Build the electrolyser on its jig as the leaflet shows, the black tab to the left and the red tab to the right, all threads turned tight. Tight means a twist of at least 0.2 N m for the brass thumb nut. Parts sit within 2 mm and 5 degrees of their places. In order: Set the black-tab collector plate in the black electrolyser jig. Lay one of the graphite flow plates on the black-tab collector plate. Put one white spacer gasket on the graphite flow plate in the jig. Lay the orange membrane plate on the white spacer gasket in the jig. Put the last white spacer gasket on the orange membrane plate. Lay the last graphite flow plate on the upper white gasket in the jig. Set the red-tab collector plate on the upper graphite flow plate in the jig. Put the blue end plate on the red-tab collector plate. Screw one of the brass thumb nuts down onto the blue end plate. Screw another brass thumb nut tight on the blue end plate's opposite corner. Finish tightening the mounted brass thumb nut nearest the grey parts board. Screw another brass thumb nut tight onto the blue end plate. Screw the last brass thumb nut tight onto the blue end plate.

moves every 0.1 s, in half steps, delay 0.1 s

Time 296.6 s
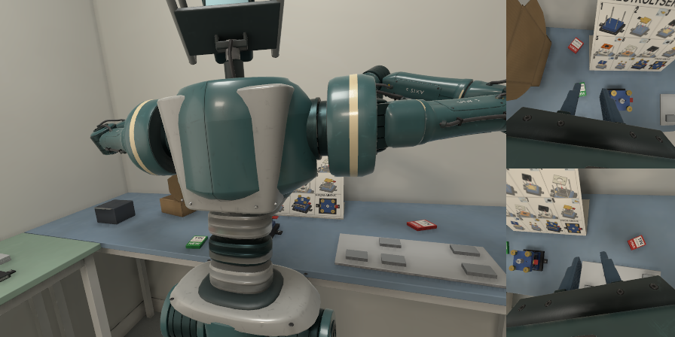C512 R585536453505589545600499491036e625511372 L465534498526588540584500446036e383513460

R518492500502508501500
hold
R500500500
hold
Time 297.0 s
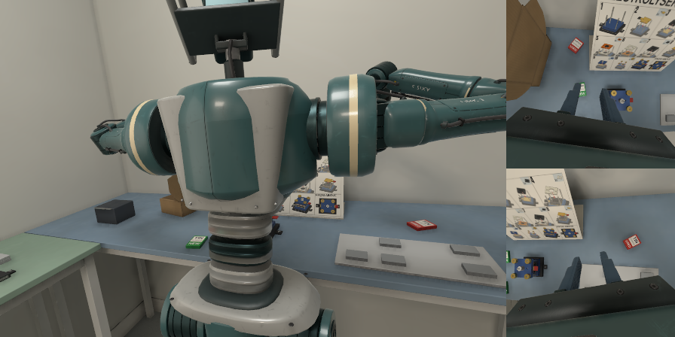C512 R588534453507588546599500485036e625511369 L465534498526588540584500446036e383513460

hold
hold
hold
hold
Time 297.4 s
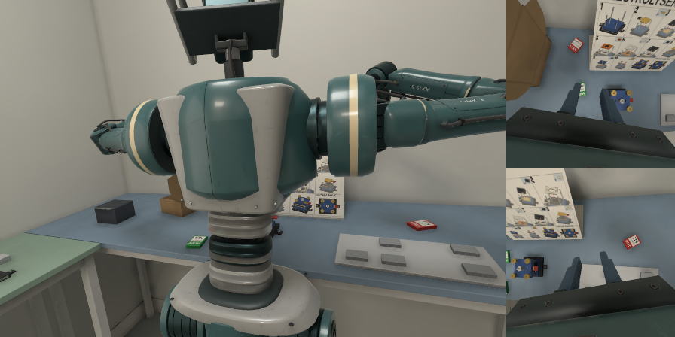C512 R588534453507588546599500485036e625511369 L465534498526588540584500446036e383513460

hold
hold
hold
hold
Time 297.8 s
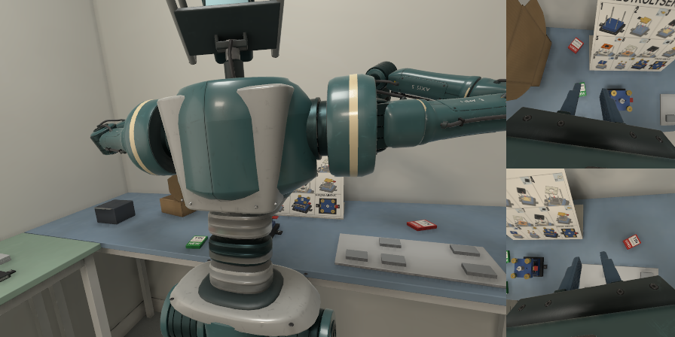C512 R588534452507588546599500485036e625511369 L465534498526588540584500446036e383513460

done
